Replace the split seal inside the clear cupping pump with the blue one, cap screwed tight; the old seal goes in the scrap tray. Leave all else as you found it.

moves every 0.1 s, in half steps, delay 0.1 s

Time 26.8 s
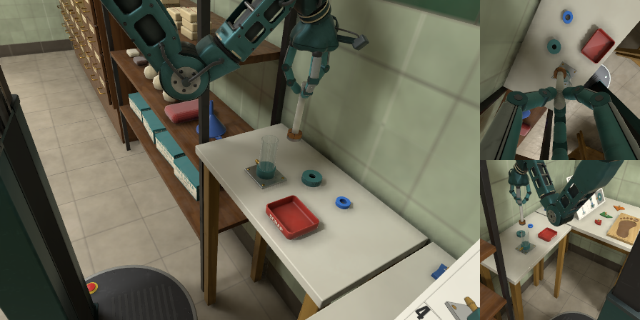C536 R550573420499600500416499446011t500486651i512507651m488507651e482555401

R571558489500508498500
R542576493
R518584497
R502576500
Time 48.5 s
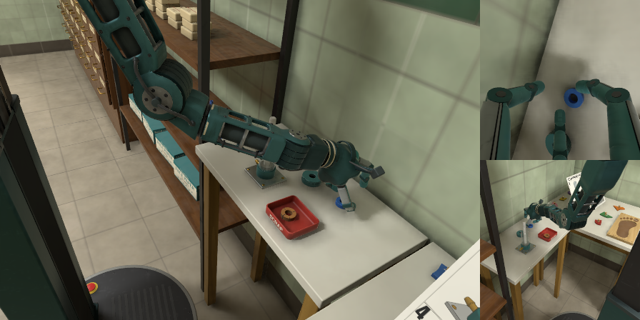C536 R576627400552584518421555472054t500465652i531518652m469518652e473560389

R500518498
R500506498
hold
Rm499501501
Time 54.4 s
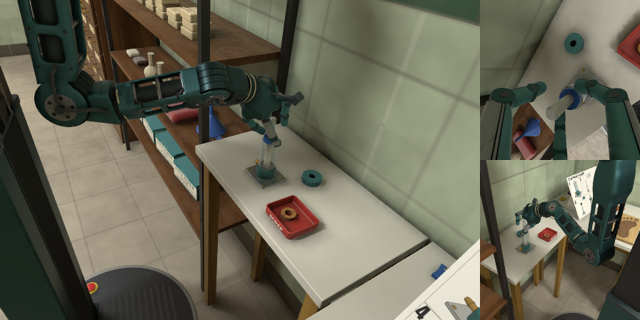C536 R529599424536590525427544447049t500468653i529517652m472516652e430568390

R500492498476498532500t500501500m501499500
R500498498476498534500t500507500i495497500m506497500
R500500500476498534500t500512500i490494500m510494500
R500500500478498531500t500504500i497498500m503498500
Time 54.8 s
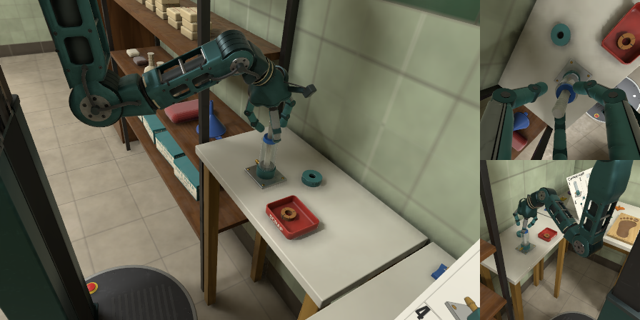C536 R528599424513599509421516441034t500476653i523513653m478513653e444568393

R500502500478498531500t500509496i487493495m512493495
R500502500483498523500t500503500i498499500m502499500
Rt500504499i495497498m505497498
R498504500498500502500t500512495i486492493m514492493
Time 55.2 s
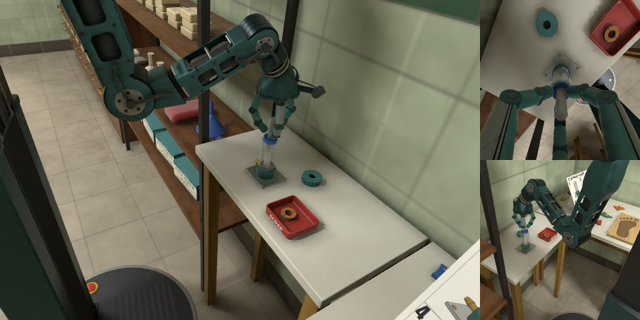C536 R528599423500600500421500439023t500480651i517510651m483510651e454566396

R498508500t500500501i500500501m500500501
R498512500t500503499i496498499m504498499
R500514500t500504499i493496497m507496497
R502512500t500496501i503502502m496502502
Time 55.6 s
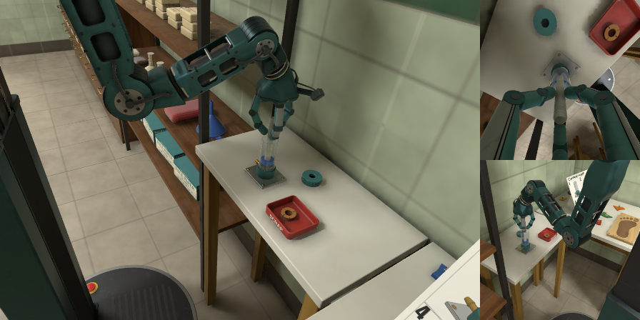C536 R527601423500600500421500439013t500485650i513507649m488507649e454566396

R502510500t500494503i506503504m494503504
R500510500t500493503i507504504m493504504
Rt500498502i503502502m497502502
Rt500501500
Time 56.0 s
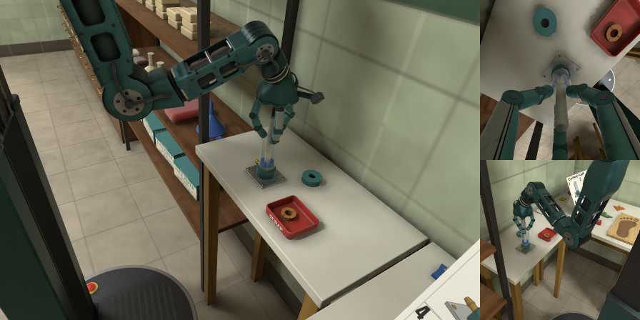C536 R528603423500600500421500439023t500479653i517510652m483510652e453566396

Rt500501500
Rm498501501
R500484500t500494500i508504501m492505501
R500458500t500488500i514508500m485508500
R502426500t500484500i516509500m483510500
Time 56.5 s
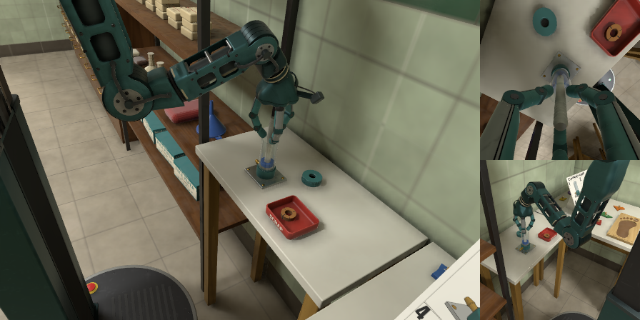C536 R528599423500600500421500439035t500474653i523513653m477513653e455566396

R502404500t500484499i514508499m486508499
R522418497500502502500i508505500m492504500
R552450495500506502500t500495500
R580488491500508502500
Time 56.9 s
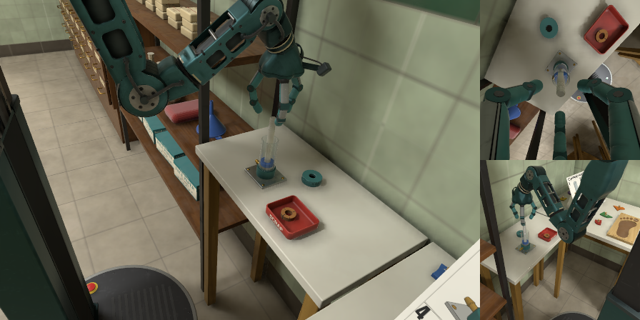C536 R530584423500600500420500440065t500459652i535520653m465520652e466563399

R600516490500510500500
R597544488500510500500
R585566488500510498500
R560588492
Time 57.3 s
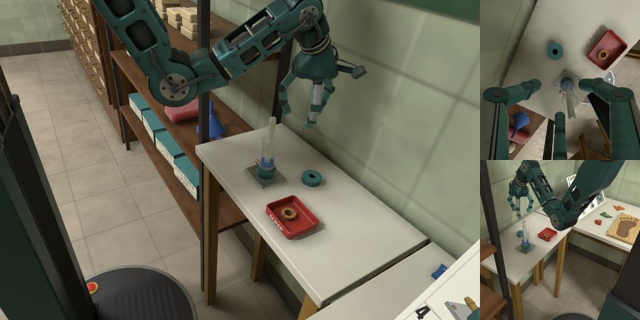C536 R550589421499600500416499446066t500459653i536521653m464521653e477558399

R536602496500504498500
R520610497
R512610499
R506594500500500496500
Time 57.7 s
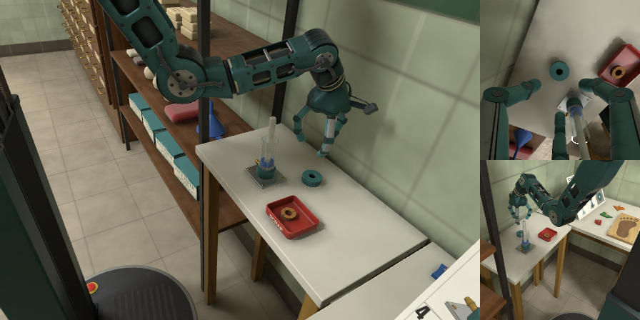C536 R557610420498600500415499448066t500459653i536521653m464521653e478557399

R504570500
R502542500
hold
hold
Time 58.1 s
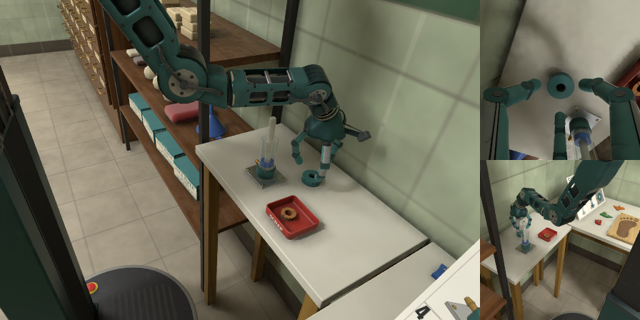C536 R558623420500600500415500448066t500459653i536521653m464521653e479557399

R500518500
R500536500
R500542500
R500538498
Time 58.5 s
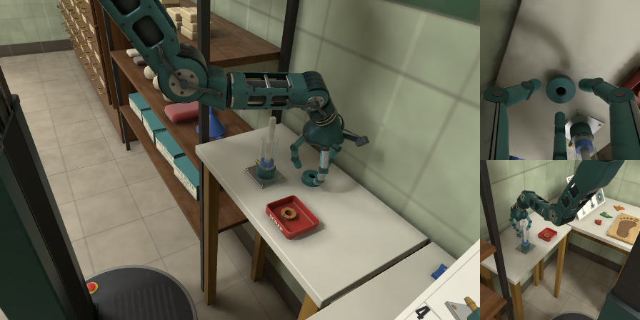C536 R558628420500600500415500448066t500459653i536521653m464521653e480556399

R500524498
hold
R498502500
Rt500503500i497499500m503499500
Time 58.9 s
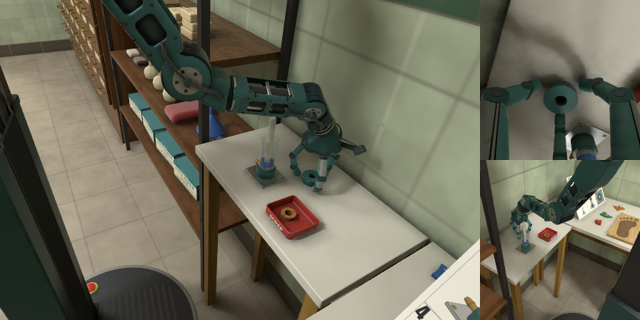C536 R558631420500600500415500448066t500459653i536521653m464521653e480556399

Rt500505500i493496500m507496500
Rt500506500i491495500m509495500
Rt500506500i495497500m504497500
Rt500506500i496498500m504498500
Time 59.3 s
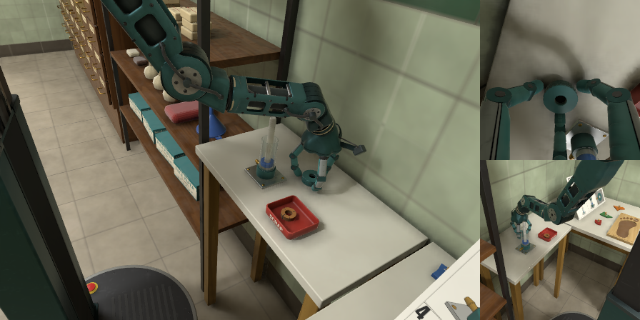C536 R558631420500600500415500448051t500465653i529517653m471517653e480556399

Rt500503499i497498499m503498499
Rt500507498i490494497m510494497
Rt500511496i484491494m516491494
R500498500t500513496i483490494m517490494
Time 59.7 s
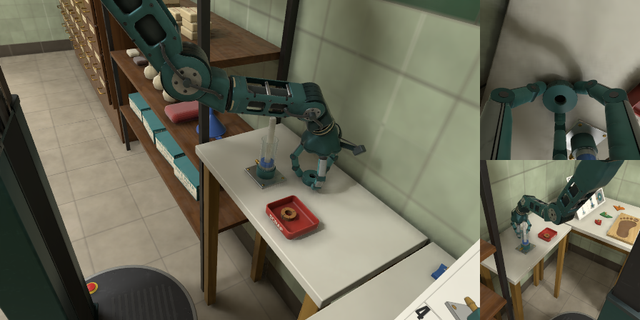C536 R558631420500600500415500448047t500468652i527516652m473516652e480556399

R500478500t500512496i485491494m516491494
R500452500500498500500t500511496m514492494
R496424502500490500500t500510497i487492495m513492495
R490406503500480500500i488493495
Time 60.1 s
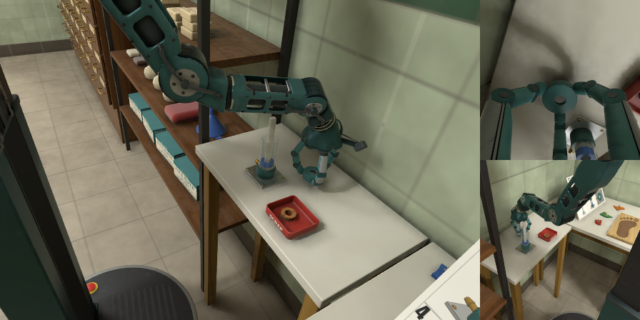C536 R558625420500600500415500447046t500468652i527515652m473516652e478557399

R486396501500472500500t500509497m513492495
R486394501500468502500m512493496
R486394501500468502500
R484394503500468502500
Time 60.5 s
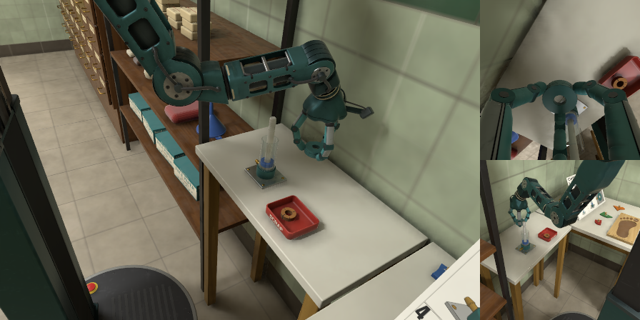C536 R555603420501600500428501431046t500468652i527515652m473516652e478557398

R474404504500466502500
R458416505500464502500
R436442508500462502500
R418468509498462502500
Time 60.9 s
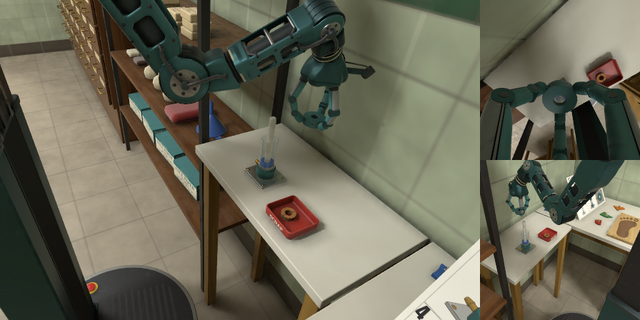C536 R548584421501600500447501416046t500468652i527515652m473516652e479557397

R409490512498464502500m513492495
R411502512500468502500
R436516508500478502500
R468524504500488502500
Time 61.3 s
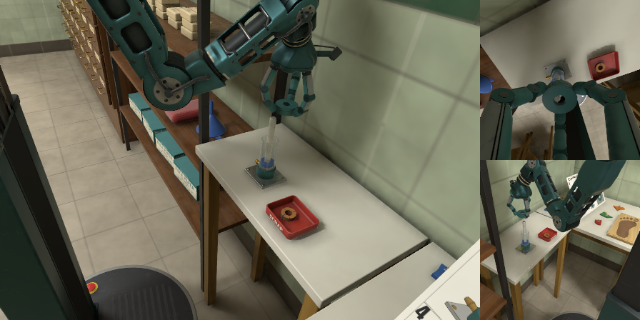C536 R529583423501600500470500405046t500468652i527515652m473516652e469562397

R490520503
hold
hold
hold
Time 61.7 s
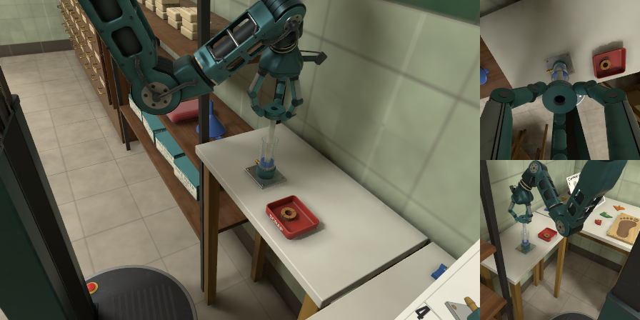C536 R528586423500600500471500404046t500468652i527515652m473516652e467562397

R498514500
R498528500
R500540498500496500500
R500546498500492500500i488492496m512491495
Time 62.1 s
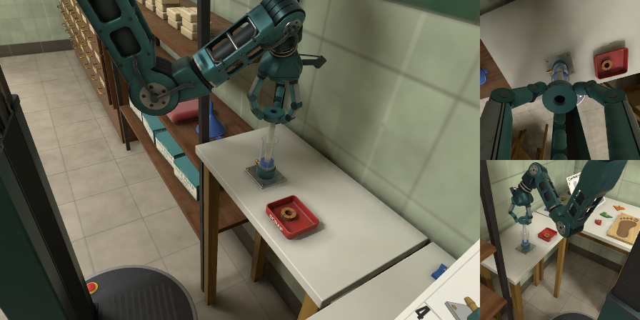C536 R527591423500600500472500404046t500468652i527515652m473516652e465563396

R500554500500486500500i488492496m512491495
R500560500500480500500i488492496m512491495
R500550500500482500500i488492495m512491495
R500534500i488492495m512491495
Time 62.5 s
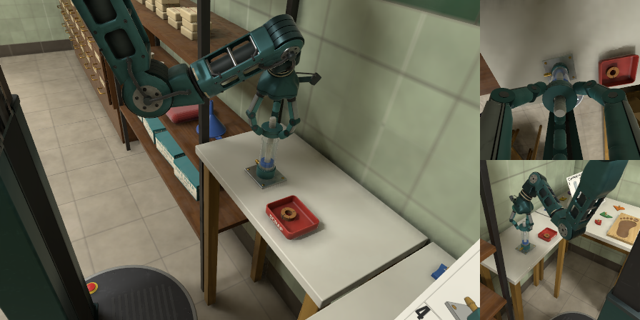C536 R527602423499600499484499401046t500468652i527516652m473516652e463564396

R500516500502496498500i489492495m512491495
Ri489492496m512491495
R500502500500500500500i488492496m513491495
Rt500510497i487491495m514490495
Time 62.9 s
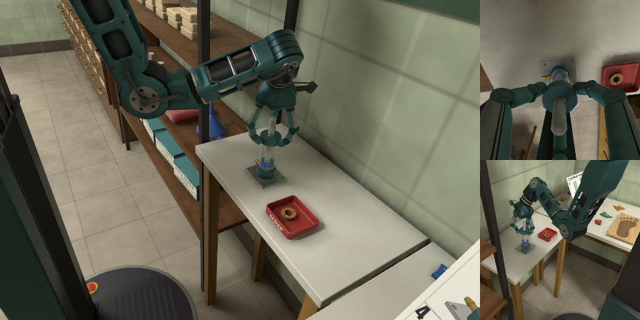C536 R527604423500600500486500401046t500468652i527515652m473516652e462564395

R500502502500508500500t500511497i487491495m514490495
R500502502500544500500i487491495m514490495
R500502500502578500500t500508497i490493496m511492496
R498502496510562495500t500503499i497498499m504497499
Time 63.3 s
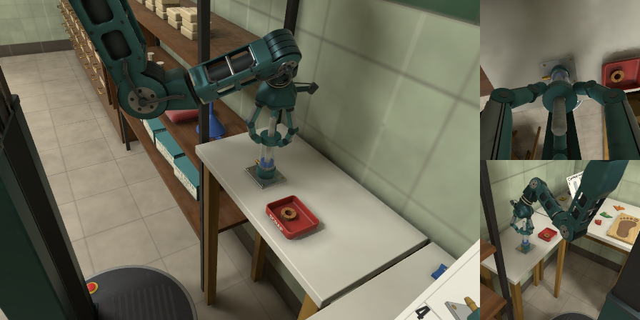C536 R527604423500600500466500406046t500469652i527515652m473516652e458565395

R493506492517526491500t500499500i501500500m499500500
R491510489521506487500t500499500i501501500
R491512485523502484500t500499500i502501500m498501500
R489514483523500484500t500500499i502501500m497502500
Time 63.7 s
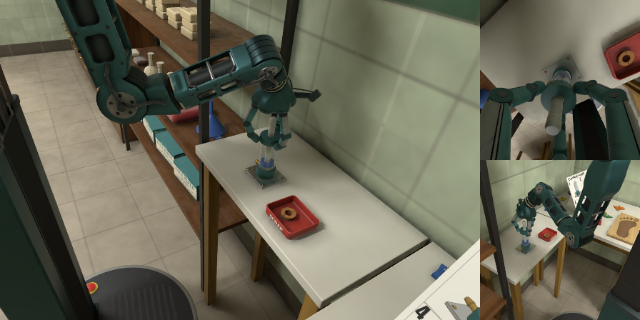C536 R527605422508599512449514415050t500464653i528516652m472516652e449567392

R491514481523500486500t500498499i506503500m494503500
R500510466t500493499i510506500m490506500
R511506449506500498500t500495499
R511502445t500500499i507504500
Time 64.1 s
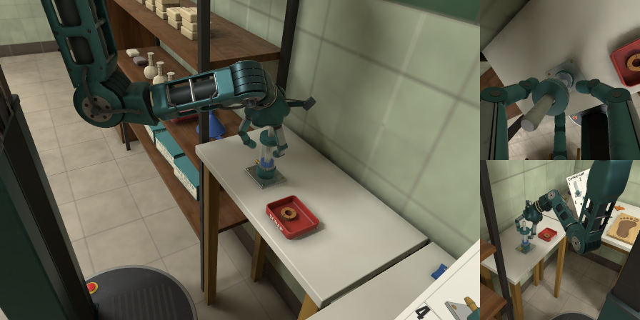C536 R527607416515596525451529418075t500447653i536521652m463521652e445568391

R499500450
R477500461t500508499
R462500474t500509499
R449500493t500509499
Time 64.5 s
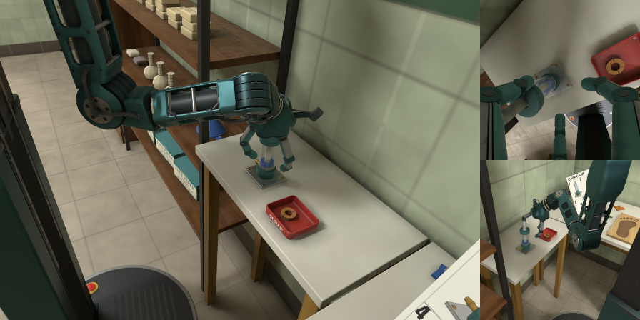C536 R526607407516595525449530419076t500452652i539523652m461522652e443568390

R441502514t500506500
R440504534
R457504547t500494502
R481504549t500490503
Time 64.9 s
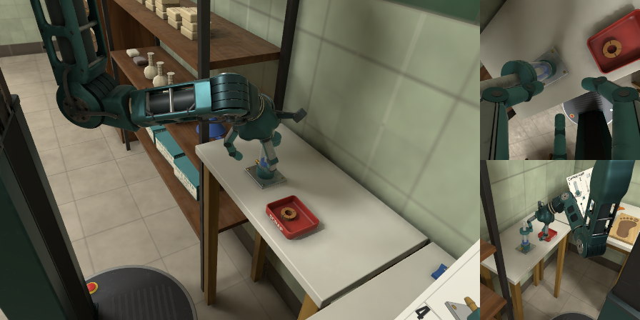C536 R515607411516595526450530419067t500465650i539523652m461522652e434568392

R503504546t500487503
R524502535498500500500t500486503
R540502524t500487502
R551500507t500490501
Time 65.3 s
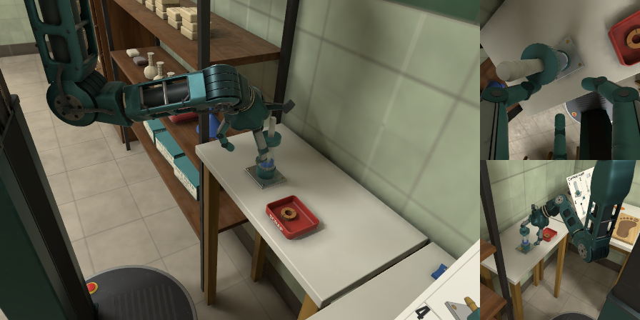C536 R516608419515596525451529418074t500454653i539523652m461522652e435568391

R555498488
R550498471t500502499
R537498460t500506499
R517500457t500508499
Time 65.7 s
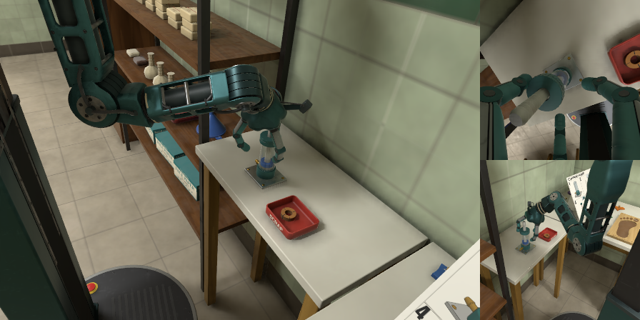C536 R526608416515596525451529418081t500444653i539523652m461522652e444568391

R499500458t500510499
R480500465t500511499
R464500476t500512499
R449500493t500511499
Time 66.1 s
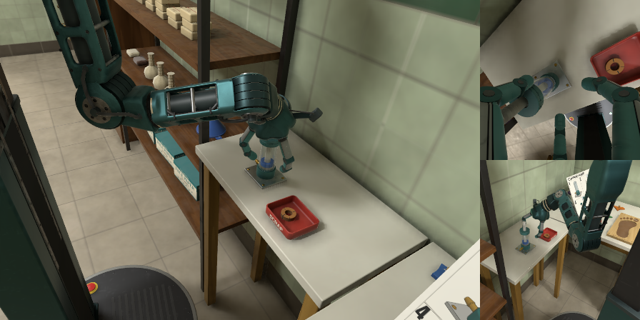C536 R527608408516596524449529419077t500450652i539523652m461522652e443568390

R441502512t500507500
R442504532
R457504545t500495502
R481502549t500492502
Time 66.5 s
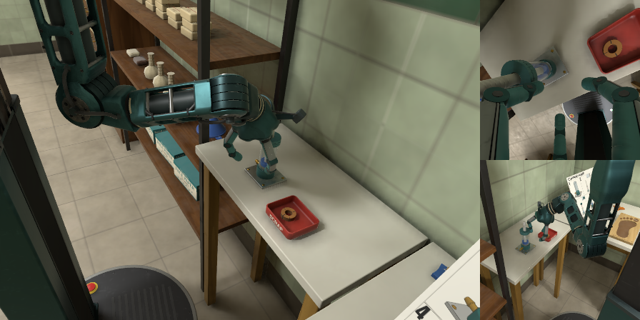C536 R517608410516595525450530419067t500465651i539523652m461522652e434568392

R501502544t500488502
R522502535t500486502
R540500524t500486502
R555498511t500488501
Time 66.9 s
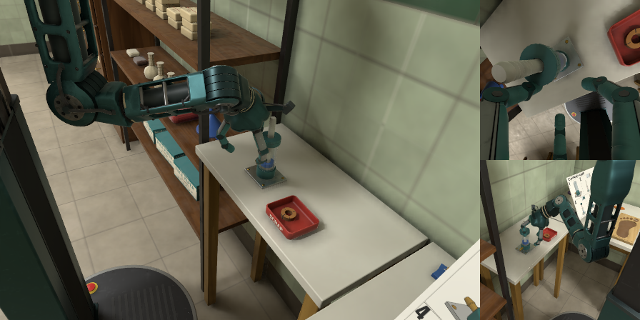C536 R516608419514596525451529418072t500457652i539523652m461522652e435568391

R562498496
R556498474
R541498457t500503500
R519498453t500505500
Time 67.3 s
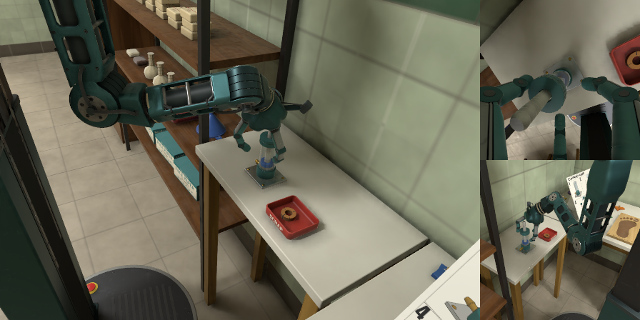C536 R527608417515596525451529418080t500446653i539523652m461522652e445568391

R497498456t500506500
R478500463t500507500
R462502472t500507499
R449502489t500507499
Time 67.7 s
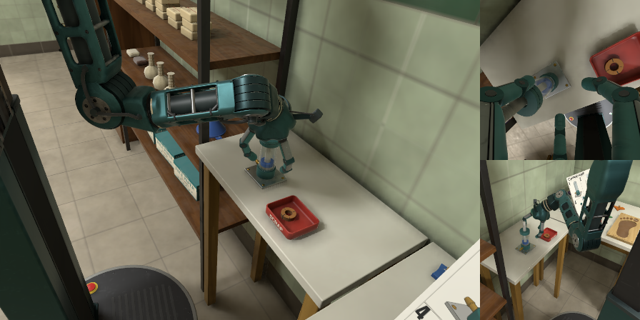C536 R526608407516596525450529419076t500452653i539523652m461522652e443568390

R441502510t500505499
R440504534
R453504549t500497501
R480502555t500494502
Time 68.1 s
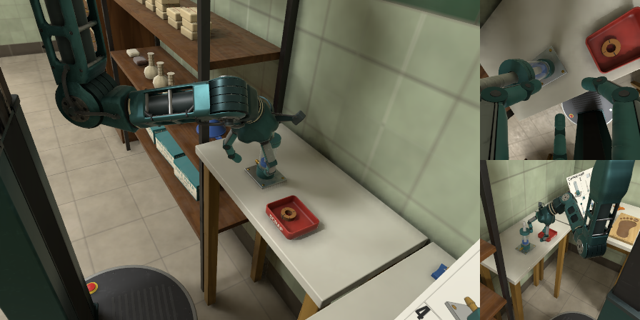C536 R515608411516596525450529419069t500462651i539523652m461522652e433568392

R503502552t500491502
R525502541t500490502
R542500531t500491501
R560498522t500491501
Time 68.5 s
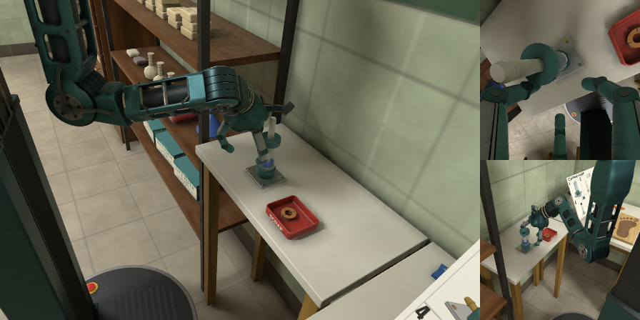C536 R517609420514596525451529418073t500457653i539523652m461522652e435568391

R573496515498502500500t500492500
R555492511487502509500t500497500
R527484512475502516500t500502500i498499501m502499501
R509480513467502518500t500504500i497498501
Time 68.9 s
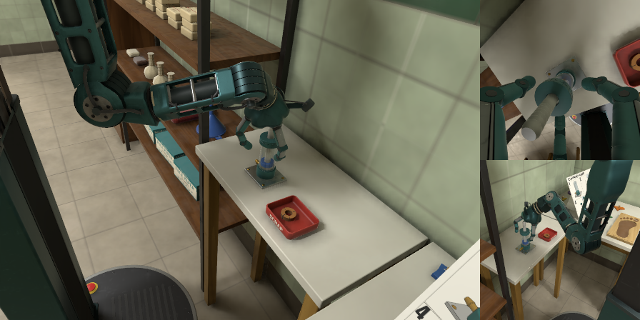C536 R527608422511598518449521416078t500449653i540523652m461522652e448567392

R503482514467496518500t500507499i496498500m504498500
R501490510479468511500t500511500i495497500m505497500
R502498504490436505500t500505500
R502500498498420502500t500505500
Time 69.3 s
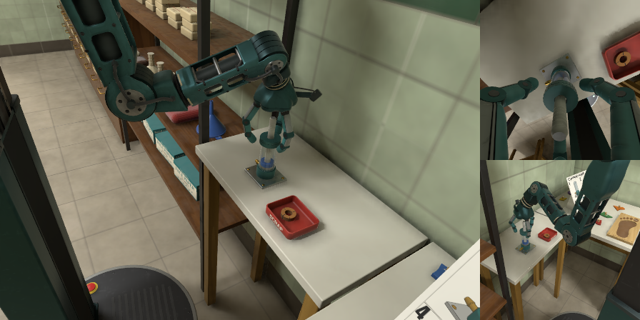C536 R527605424500600500462500408065t500458653i535520653m465520653e459565395

R502500498500418500500t500503499i495497499m505497499
R500498500502420500500t500509498i489494497m511494497
R500498502502424502500t500502500i498499500m502499500
R500498502500452502500i502501501m497502501
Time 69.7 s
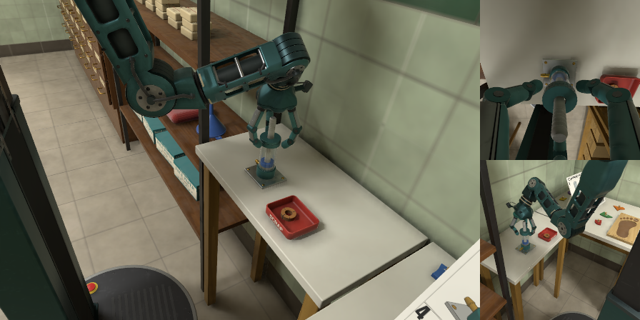C536 R527605423500600500519500402051t500465652i528516651m471517651e468562396

R502500502500482500500i505503501
Ri503502500m497502500
Rt500503500i497499500m503499500
Rt500505500m504497500
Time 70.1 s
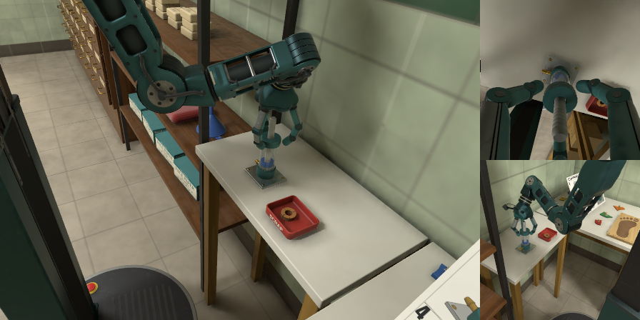C536 R528605424500600500534500406058t500463652i533519652m467519653e470561396

Rt500505500
Rt500505500i496498500m504497500
Rt500505500i496498500m500500499
Rt500501500i499500500m502499499
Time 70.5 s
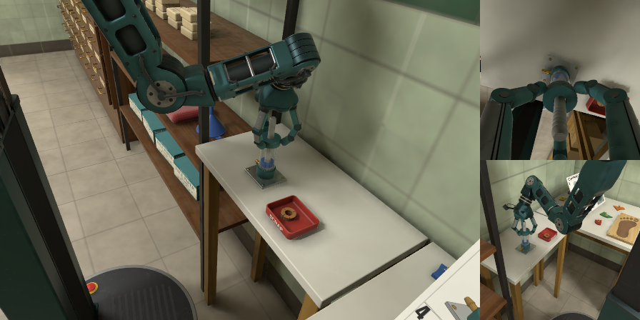C536 R528605423500600500533500406047t500469652i527516652m471517652e470561396

R500500500t500510496i487493495m515491494
Rt500520491i475486487m528484487
R500500500500506500500t500525489i470483483m533481483
R500500500500536500500t500523490m531482484
R500498500500568500500i472484485
R500498500500586500500m530483484
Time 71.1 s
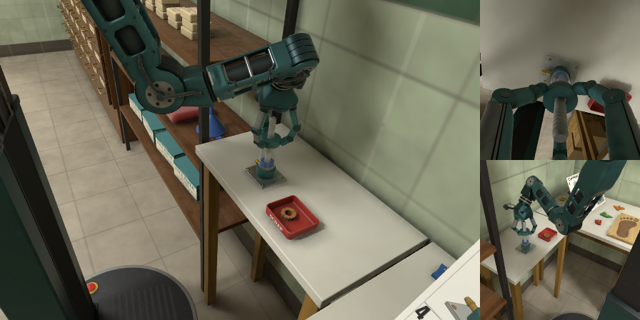C536 R528605423500600500517500402045t500471652i526515652m472516652e466563396

R500498500500590500500
R498498498500592500500t500521491m529483485
R498498500500592498500
R498500500500592498500i473485486
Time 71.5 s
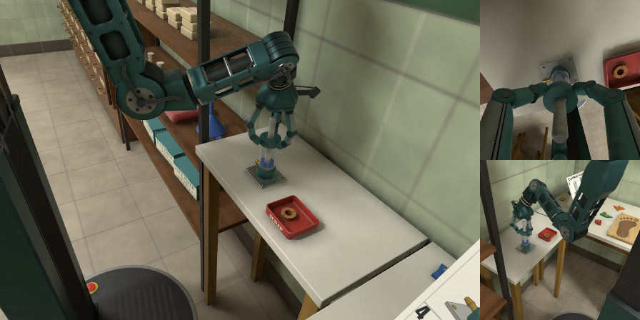C536 R528605423499600500456500410045t500471652i527515652m472516652e457566395

R498500500500586498500
R498498500500558500500t500520491
Rt500519492i472485486m528484486
Ri472485486
